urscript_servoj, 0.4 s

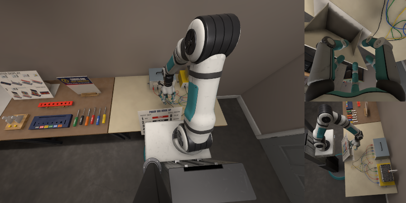R joints -6 26 126 -2 48 116, 386 30 1055, -34 -6 -94, -28 -95 17, 64, tips 0 -40 147, 39 -13 147, 23 32 147, -23 32 147, -38 -12 147. Torso joints 866. Base. Camera 5 183 1792, 45 -3 -89, -7 -100 0
servoj([-0.1086, 0.4585, 2.2020, -0.0336, 0.8348, 2.0171])
rq_move(152)
set_thumb([0.000, -0.040, 0.147])
set_index([0.039, -0.013, 0.147])
set_middle([0.023, 0.032, 0.147])
set_ring([-0.023, 0.032, 0.147])
set_little([-0.038, -0.012, 0.147])
set_torso([0.866])
set_base([0.000, 0.000, 0.0000])

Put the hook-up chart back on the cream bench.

servoj([-0.2172, 0.4460, 2.1711, 0.0808, 1.0042, 2.0088])
set_middle([0.023, 0.032, 0.146])
